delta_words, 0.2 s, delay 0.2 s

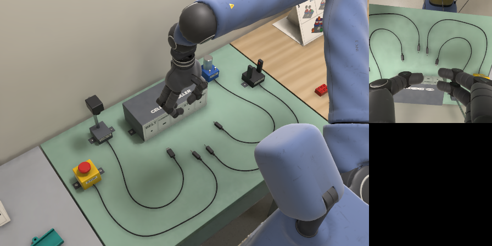R -7 900 774, 0 100 0, -78 0 -63, 28, tips 0 -26 159, 15 25 160, -15 25 160. Base. Camera 1147, 0 79 62, 100 1 0

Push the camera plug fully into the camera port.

R right 0 tipaway 0 open 1t500500500i500500500m500500500 B481597502
